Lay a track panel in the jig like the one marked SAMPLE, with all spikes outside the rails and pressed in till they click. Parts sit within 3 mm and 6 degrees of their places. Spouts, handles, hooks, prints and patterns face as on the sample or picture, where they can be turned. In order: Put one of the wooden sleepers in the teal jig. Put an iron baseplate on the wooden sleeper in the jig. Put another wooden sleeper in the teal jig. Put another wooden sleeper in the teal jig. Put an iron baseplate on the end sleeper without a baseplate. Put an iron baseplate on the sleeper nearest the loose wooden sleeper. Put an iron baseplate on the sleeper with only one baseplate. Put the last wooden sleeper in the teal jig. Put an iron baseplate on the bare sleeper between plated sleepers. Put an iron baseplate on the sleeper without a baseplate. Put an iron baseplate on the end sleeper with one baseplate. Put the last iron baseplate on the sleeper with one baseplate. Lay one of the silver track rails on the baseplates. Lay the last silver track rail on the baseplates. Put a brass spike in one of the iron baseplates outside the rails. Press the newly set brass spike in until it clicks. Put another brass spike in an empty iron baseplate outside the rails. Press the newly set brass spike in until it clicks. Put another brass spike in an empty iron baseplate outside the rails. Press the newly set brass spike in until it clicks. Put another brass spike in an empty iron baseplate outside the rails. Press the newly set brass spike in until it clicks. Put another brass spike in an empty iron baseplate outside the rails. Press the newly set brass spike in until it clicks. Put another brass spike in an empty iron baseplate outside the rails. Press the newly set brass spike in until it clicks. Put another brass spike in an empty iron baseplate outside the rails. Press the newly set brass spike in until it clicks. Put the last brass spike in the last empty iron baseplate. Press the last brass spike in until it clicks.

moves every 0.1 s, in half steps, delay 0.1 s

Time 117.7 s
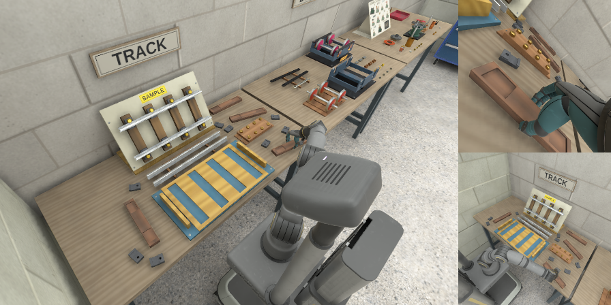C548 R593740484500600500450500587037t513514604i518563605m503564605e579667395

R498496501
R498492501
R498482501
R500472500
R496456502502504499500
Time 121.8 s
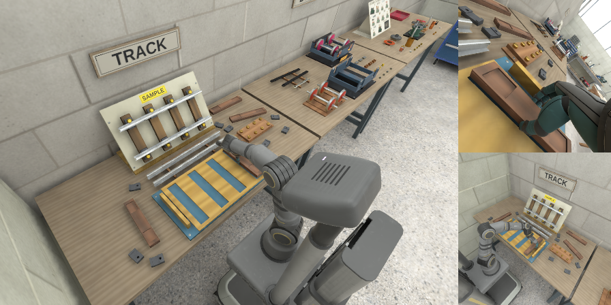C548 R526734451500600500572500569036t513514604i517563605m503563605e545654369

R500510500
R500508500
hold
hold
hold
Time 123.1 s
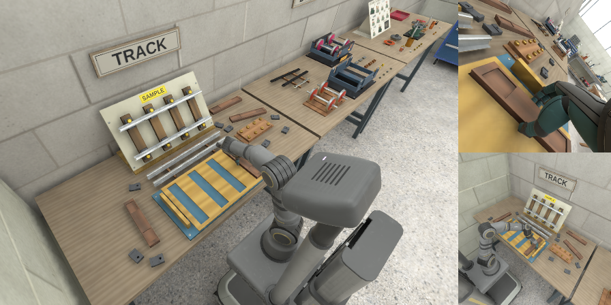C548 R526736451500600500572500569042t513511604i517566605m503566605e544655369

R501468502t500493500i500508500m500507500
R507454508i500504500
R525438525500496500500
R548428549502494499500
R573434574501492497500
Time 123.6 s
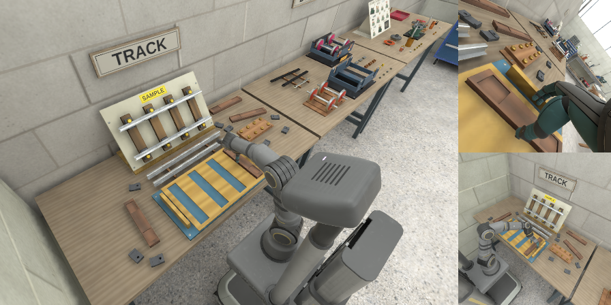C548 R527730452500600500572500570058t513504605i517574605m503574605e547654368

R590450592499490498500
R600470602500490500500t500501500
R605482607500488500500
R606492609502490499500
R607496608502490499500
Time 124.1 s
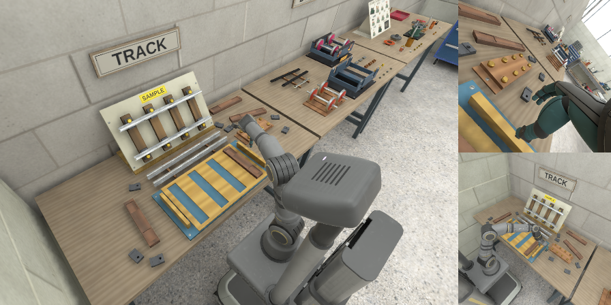C548 R545720469500600499567500574057t513504604i517574605m503574605e548655374

R607500608502490499500
R607500608503490501500
R607504608502488499500
R605508607502488499500
R605520607502490499500
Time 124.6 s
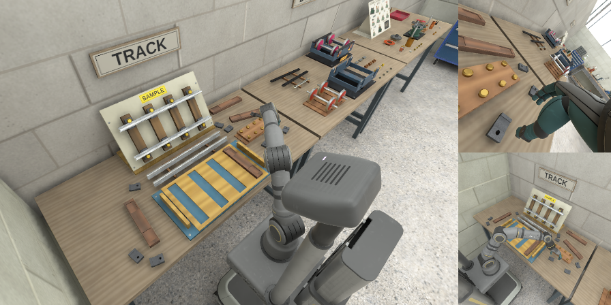C548 R566719490501600500562500579057t513505604i517574605m503574605e548662390

R603532603503490501500
R592554593503490501500
R580570579503490501500
R552576553503492501500
R529570532
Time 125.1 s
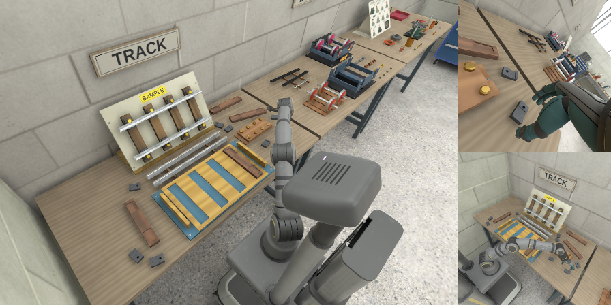C548 R586726510501600500556499583057t513505604i517574605m503574605e559679410

R509546513
hold
hold
hold
hold
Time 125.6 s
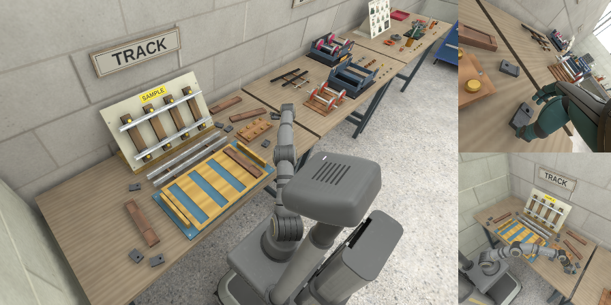C548 R590736514501600501554499584057t513505604i517574605m503574605e562685413

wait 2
R500514500502496499500
R502526499502494499500
R501532497
R499526498500496500500
hold
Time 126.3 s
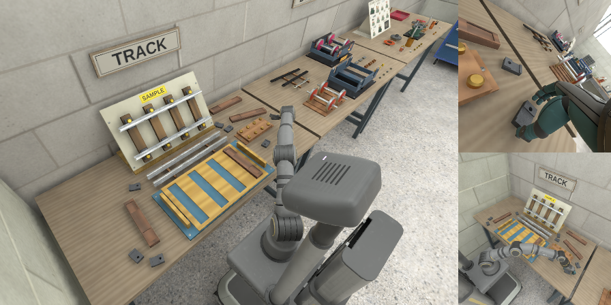C548 R590739514501600502552498585057t513505604i517574605m503574605e562684413

hold
R500502500
hold
hold
Rt500505500i500494500m500495500
hold
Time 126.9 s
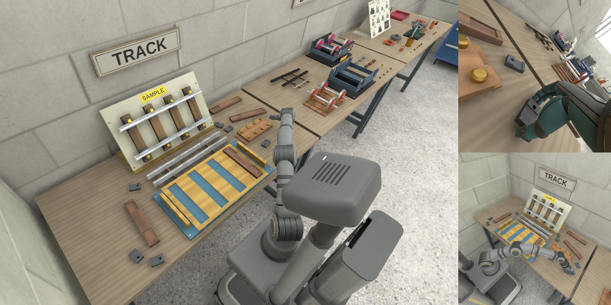C548 R590741514501600502551498586057t513505604i517574605m503574605e562685413

Rt500505500m500495500
Rt500504500i500495500m500495500
Rt500499500i500495500m500495500
Ri501500500m500495500
Rt500506500i500498500m500499500
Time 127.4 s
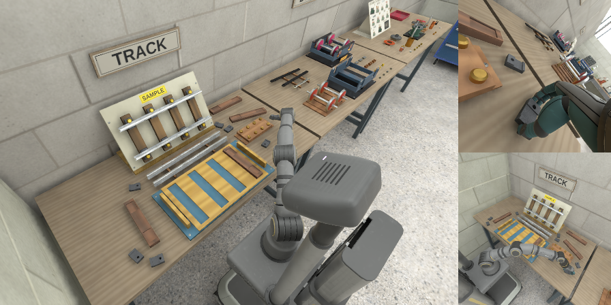C548 R590741514501600502551498586046t513508605i517567605m503567605e562685413

Rt501518498i500493499m500498499
Rt502527495i499486497m500495498
Rt502526495i500484497m501493498
Rt502525495i500482497m501490498
R500498500
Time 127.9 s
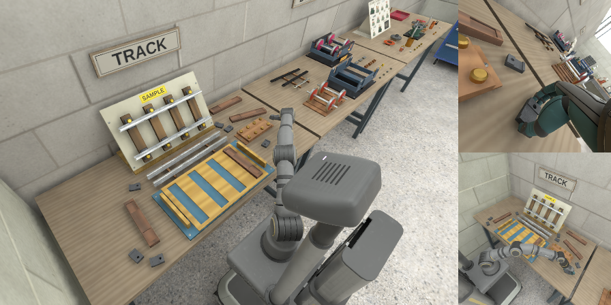C548 R590741514501600502551498586043t513511604i518567605m503567605e562685413

R500496500
R500492500t502526494
R500482500
R500470500
R494458497500494500500
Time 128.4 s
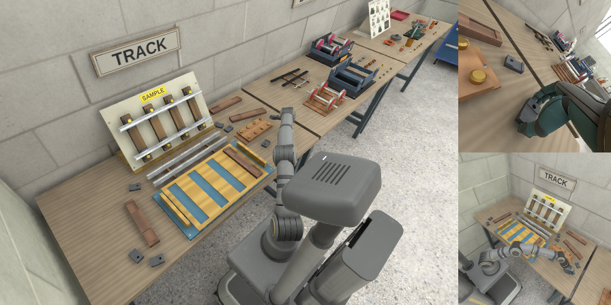C548 R590740514501600502551498586043t513511605i519566605m504567605e562685413

R483446489500486500500
R462442477500474500500
R439444460500464500500
R415456446500458500500
R403468437500454500500
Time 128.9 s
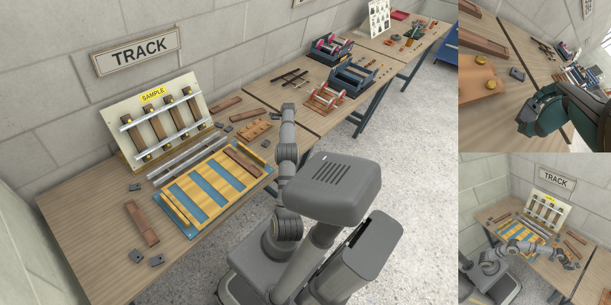C548 R584730510501600502538498592043t513511605i519566605m504567605e562677408

R397478433500452500500
R394486433498452501500
R394492433497452499500
R396496432497452499500
R396498432498452501500
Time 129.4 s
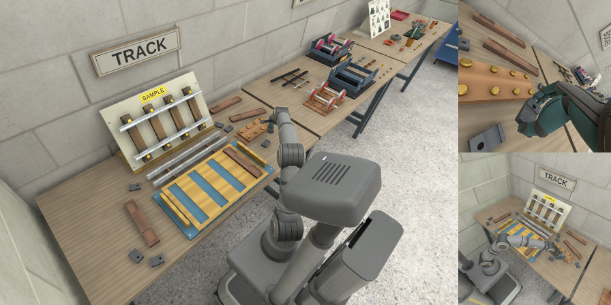C548 R563726497500600502506498600043t513511605i519566605m504567605e560663394

R396498432498452501500
R396498432498452501500
R394498433500452500500
R397500433500452500500
R397500433498450501500
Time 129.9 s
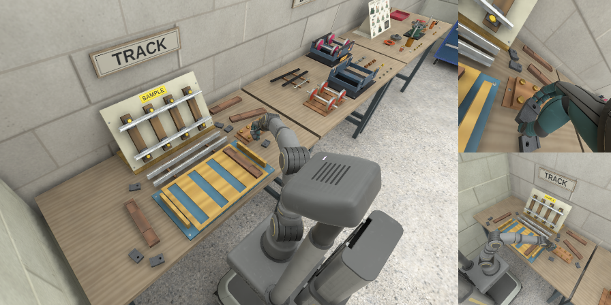C548 R542726483500600502472498596043t513511605i519566605m504567605e560657384

R397502433498450501500
R394502433498452501500
R401506436498454501500
R411510442498458501500
R429516455500466500500
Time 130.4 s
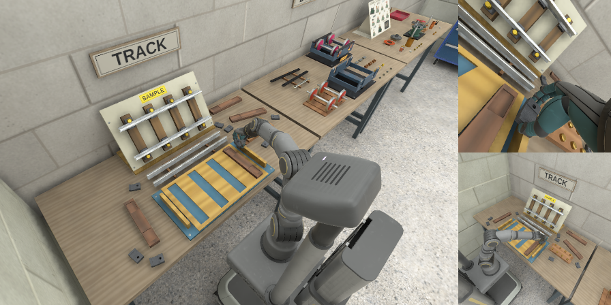C548 R521727469500600501442499581043t513511605i519566605m504567605e559655378

R453522469500476500500
R472520483
R489514492498494501500
Rt503526494m499491498
hold
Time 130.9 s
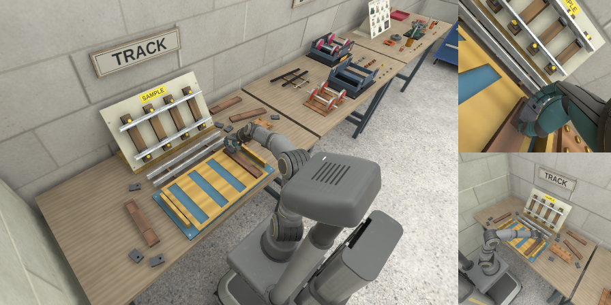C548 R513730464499600501431499573043t513511605i519566605m504567605e558655378

hold
R501506502501498502500
R503512501
R503514501
R503510501
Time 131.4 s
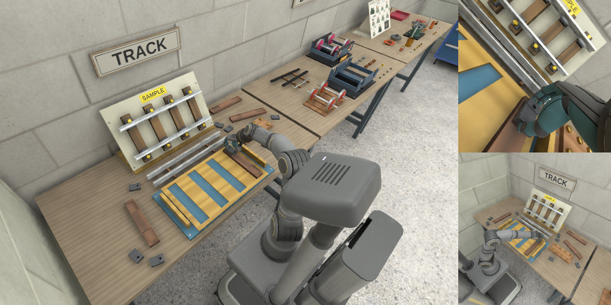C548 R513732464498600501431498572043t514511605i518566605m503567605e559655379

R500508500
R500508500
hold
hold
hold
R498504501t501519497i499487498m501493499
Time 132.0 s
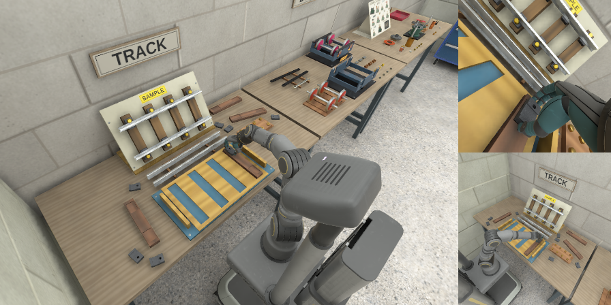C548 R513733464498600501430498572043t514511605i518566605m503567605e559655380

Rt500507500i500495500m500498500
Rt500499500i500501500m500501500
R500502500t500499500i500501500
R500500500t500498500i500502500m500502500
R500498500t500498500i500502500m500502500
R500492500t500494500i500505500m500505500
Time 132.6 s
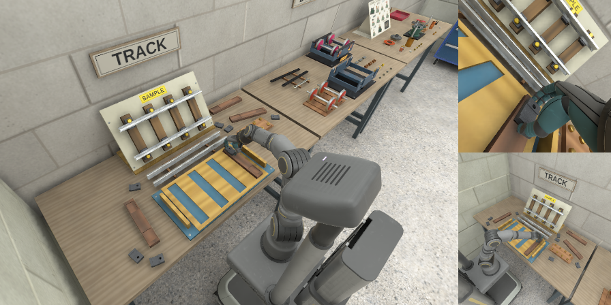C548 R513733464499600501430498572047t514509605i518569606m503569605e559655380

R500486500i500503500m500503500
R500478500t499497500
R499472503500502500500t499501500
R495468512500508500500
R492466523500516500500
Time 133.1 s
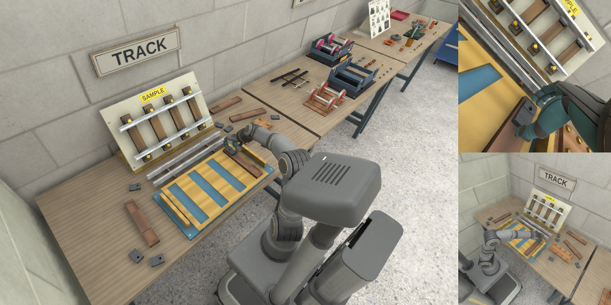C548 R513730464498600501431498572055t513505605i518572606m503572605e559655378

R489468526500520500500
R489472526502520499500
R492482518502514499500
hold
hold
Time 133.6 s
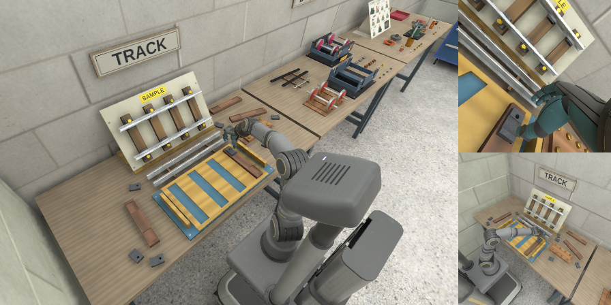C548 R511724468499600502439498579054t513506605i518572606m503572605e557655379

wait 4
R500500500
hold
hold
R500500500 B501497500
B504490500
B509479500
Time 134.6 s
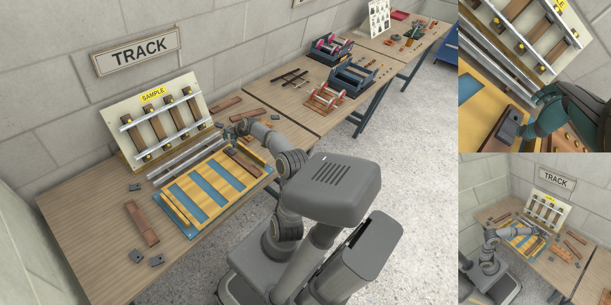C548 R511724469499600502440498580054t513506605i518572606m503572605e557655379

B514467500
B518456500
R502502504 B521448500
B523442500
B525438499
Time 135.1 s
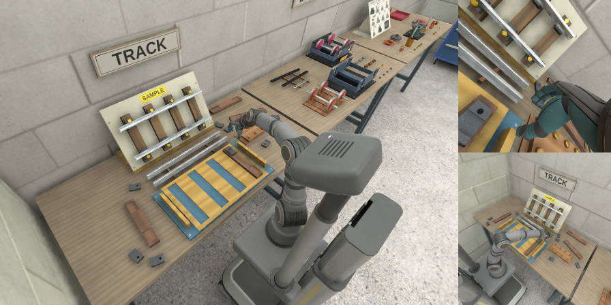C548 R520724489499600502440498580054t513506605i518572606m503572605e567655402

B526436499
B526436500
B525439500
B523444500
B520451500
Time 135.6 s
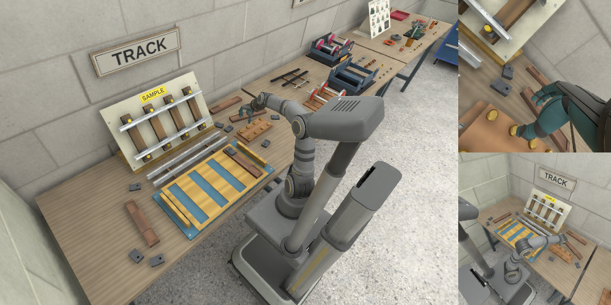C548 R534724518499600502440498580054t513506605i518572606m503572605e579655428

B516460500
B512471500
B508482500
hold
hold
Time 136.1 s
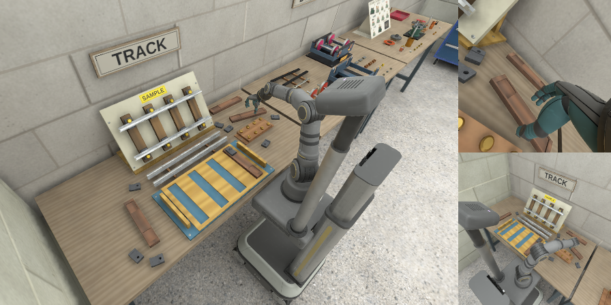C548 R542724537499600502440498580054t513506605i518572606m503572605e587655446

hold
hold
hold
R496510509500506500500
R495520519499514498500
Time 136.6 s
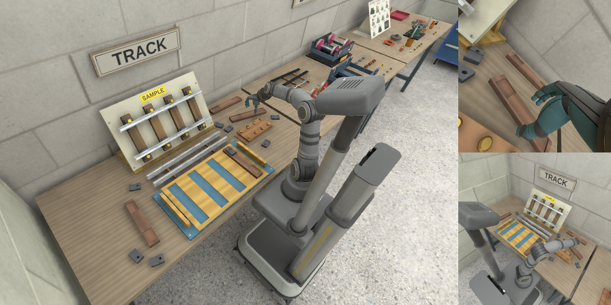C548 R542724536499600502440498580054t513506605i518572606m503572605e587655446

R488536532497524499500
R488546541497530499500
R486546537497526499500
R490538528499520498500
R495524516
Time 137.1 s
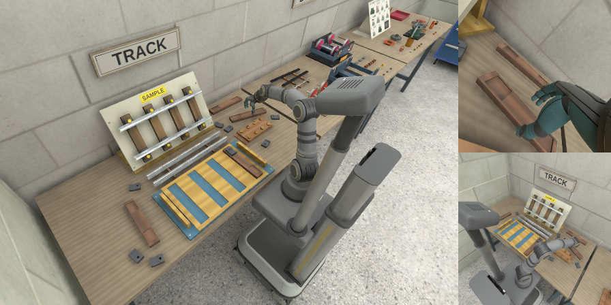C548 R540731542500600500453500588054t513506605i518572606m503572605e583658452

hold
R499504503500502500500
hold
hold
hold
R501514502
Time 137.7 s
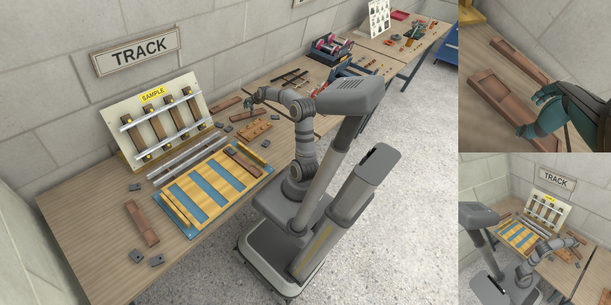C548 R539734544500600500457500590054t513506605i518572606m503572605e581659454

R500528500
R500534500
R500528500
R500516500
hold
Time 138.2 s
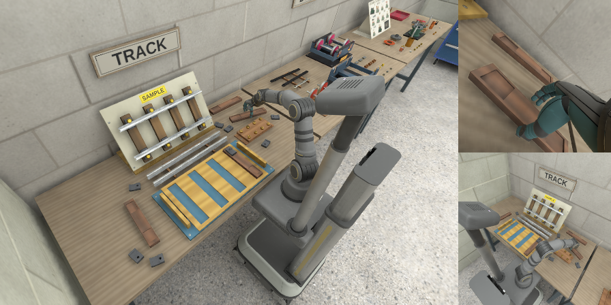C548 R539738544500600500457500590054t513506605i518572606m503572605e581660455

hold
hold
Rt500502500i499498500m500497500
Rt500504500i499496500m500495500
Rt500504500
Rt500504500i500496500m500495500
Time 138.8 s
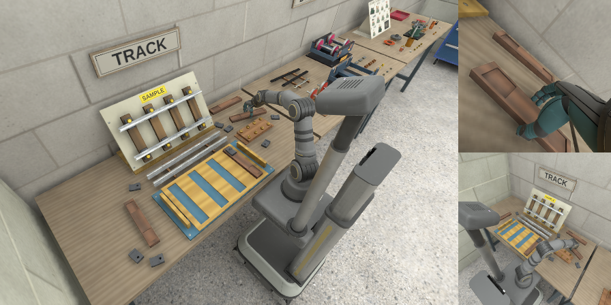C548 R539739544500600500457500590049t513508605i517570606m503569605e581660455

Rt500504500i500496500m500495500
Rt500504500i500495500m500495500
Rt500504500i500495500m500495500
Rt500499500i500494500m500499500
Rt500501500i500498500
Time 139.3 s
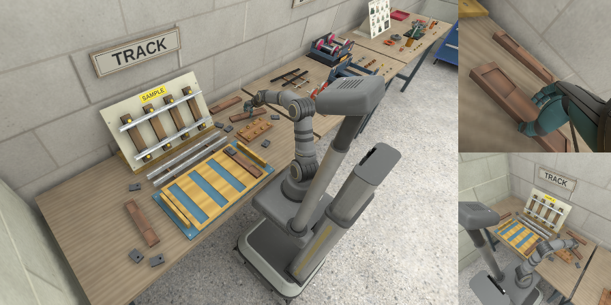C548 R539739544500600500457500590040t513512605i517564606m503564606e581660455

Rt500512499i500493499m501496499
Rt501523496i500488497m501492498
Rt502530492i500483495m501490497
Rt502528492
Rt502529492i499481495m500488497
R501498502
R501494502
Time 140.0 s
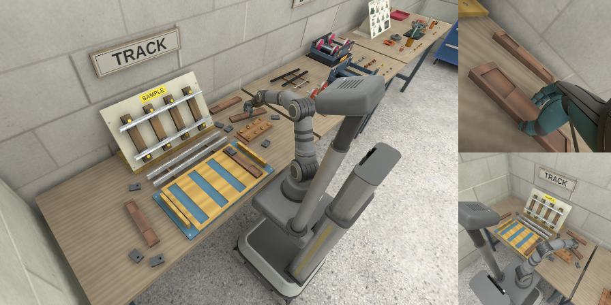C548 R539739544500600500457500590036t513514605i518562605m504563606e581660455

R501488502
R500476500
R498464496500502500500
R496450484500508500500
R490438465500518500500
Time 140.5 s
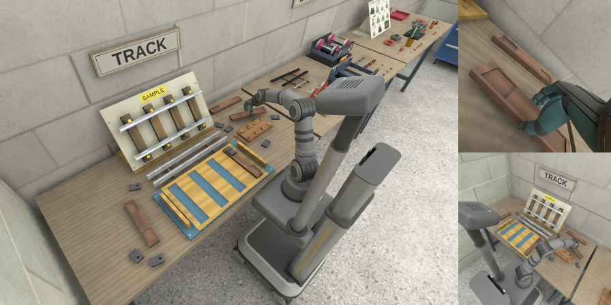C548 R539737544500600500457500590036t513513605i517562605m504562606e581660455

R480440431500528500500
R471448402500536500500
R465464378500540500500
R462476368498542501500
R461488364500542500500
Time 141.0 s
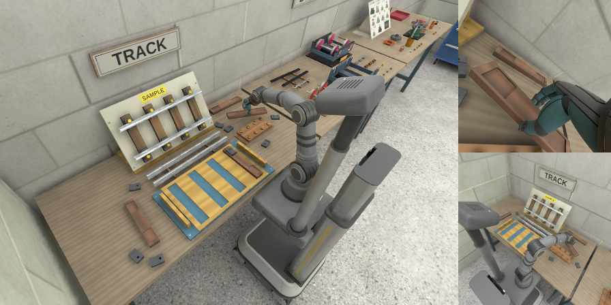C548 R535726530500600500475500597036t513513605i517562605m504562606e581654440

R461494364500542500500
R462496361500544500500
R460498362500544500500
R459498360499544498500
R459500360499542498500
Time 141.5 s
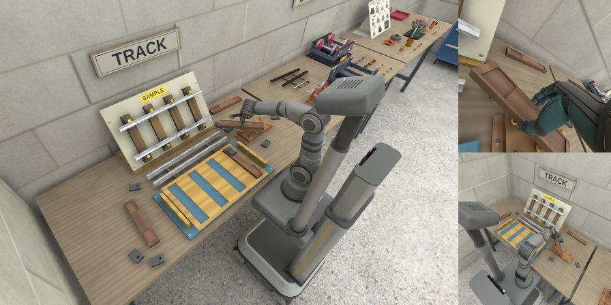C548 R527724502499600500504500600036t513513605i517562605m503562606e586651428

R459500360499542498500t503529492i500482495
R461500359499542498500
R461500359499544498500
R460502357497544499500
R459502360497544499500
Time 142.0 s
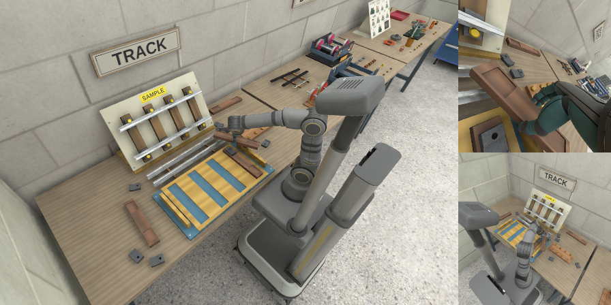C548 R519724474500600501534499594036t513513605i518562605m504562606e584651426

R459504360497542499500
R460508362497542499500
R461512364497540499500
R466520380499536498500
R472526399499532498500
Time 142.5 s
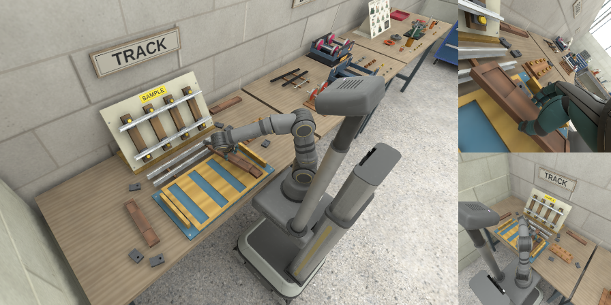C548 R510725446499600501560500580036t513513605i518562605m504562606e572654426

R481534433499524498500
R489534460497516499500
R498526483
hold
hold
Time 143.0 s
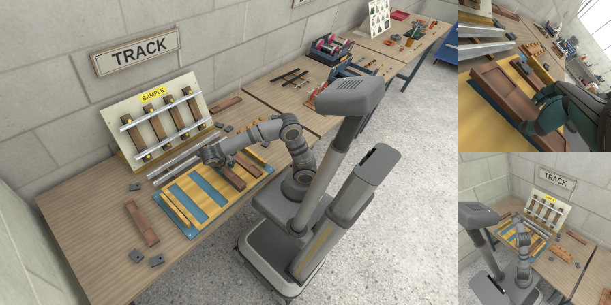C548 R506731431500600500572499569036t513513605i518562605m504562606e562658425

hold
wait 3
R500498504
hold
hold
hold
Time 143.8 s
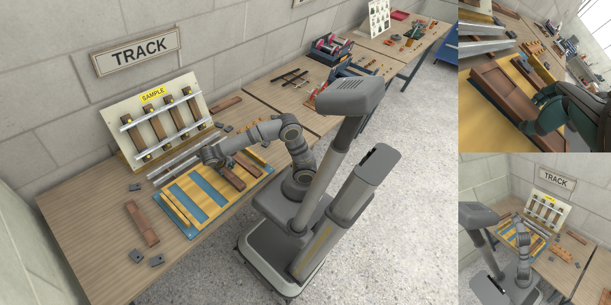C548 R506732431500600500572500569036t513513605i518562605m504562606e561658425

hold
R503506501499498498500
R504514503
R504516503
R502514504499498498500
R501512502
R501510502
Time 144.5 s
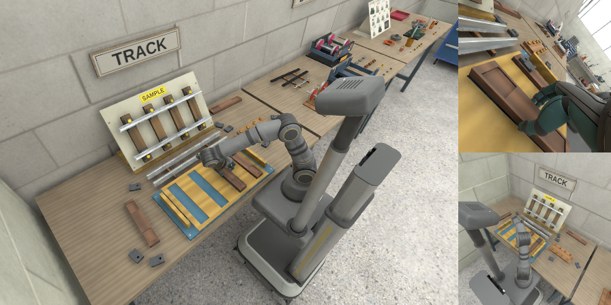C548 R507734431501600499572500570036t513513605i518562605m504562606e561659425

hold
R501502502
R501500502
hold
hold
R501500502t501515497i500491498m500494498
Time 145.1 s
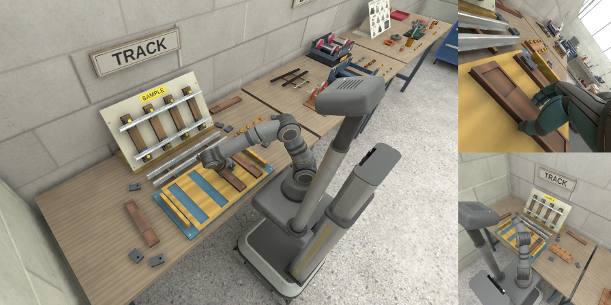C548 R507736431502600499571499570036t513513605i518562605m504562606e560659425

Rt500499500i500499500m500499500
Ri500501500m500501500
Rt500499500i500502500m500502500
R501496502t500499500i500503500m500503500
R501494502t500498500i500503500m500503500
R501490502t500494500i500508500m500508500
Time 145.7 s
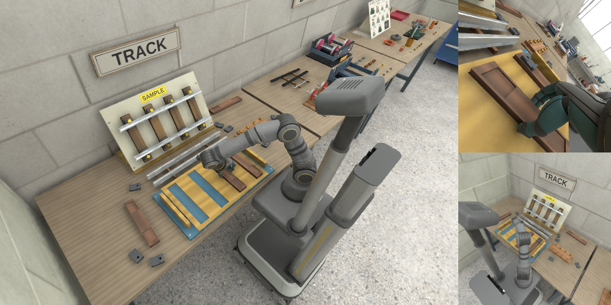C548 R507736431502600499571499570043t513510605i518565606m503565606e560659425

R502484504t500495500
R500474509500498500500t499497500
R501466522500494500500
R500468557500482500500t499501500
R501476593502470499500
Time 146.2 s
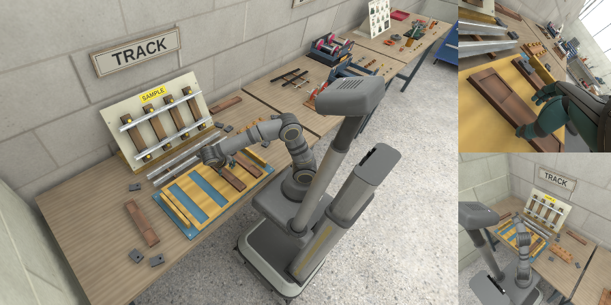C548 R507732433502600499570499571054t513505605i518572606m503572606e562658425

R500484624504460498500
R499490640505456497500
R501494646505454497500
R501496650506454499500
R500498649504454500500
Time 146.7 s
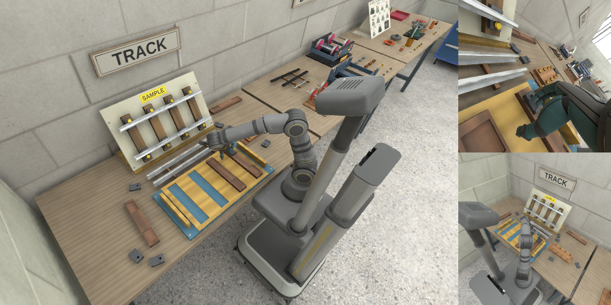C548 R507729461503600502545496589053t512506605i518572606m503572606e569655429

R500498649504452500500
R501498648504452500500
R502498649504452500500
R501498648505452502500
R500500649505454502500
